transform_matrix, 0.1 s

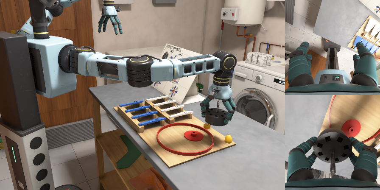R 316 -721 124, 1 0 -100, 0 100 0, 74, tips 20 -44 131, 19 46 131, -19 45 131, -19 -44 131. L 475 -6 378, 0 0 -100, 0 -100 0, 112, tips 19 66 131, 19 -66 131, -19 -66 131, -19 66 131. Base. Camera -540 -995 553, 74 55 -37, 60 -80 0
right matrix: -1.000 0.003 0.006 0.316 0.003 1.000 -0.003 -0.721 -0.006 -0.003 -1.000 0.124; gripper: 0.074; thumb: 0.020 -0.044 0.131; index: 0.019 0.046 0.131; middle: -0.019 0.045 0.131; ring: -0.019 -0.044 0.131
left matrix: 1.000 -0.001 -0.003 0.475 -0.001 -1.000 0.002 -0.006 -0.003 -0.002 -1.000 0.378; gripper: 0.112; thumb: 0.019 0.066 0.131; index: 0.019 -0.066 0.131; middle: -0.019 -0.066 0.131; ring: -0.019 0.066 0.131
base: 0.000 0.000 0.000

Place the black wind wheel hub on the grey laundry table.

right matrix: -1.000 0.002 0.005 0.317 0.002 1.000 -0.004 -0.721 -0.005 -0.004 -1.000 0.125; gripper: 0.059; thumb: 0.019 -0.012 0.125; index: 0.021 -0.002 0.119; middle: -0.017 -0.003 0.118; ring: -0.017 0.002 0.118
left matrix: 1.000 0.000 -0.002 0.475 0.000 -1.000 0.003 -0.006 -0.002 -0.003 -1.000 0.378
base: 0.018 0.024 -0.062
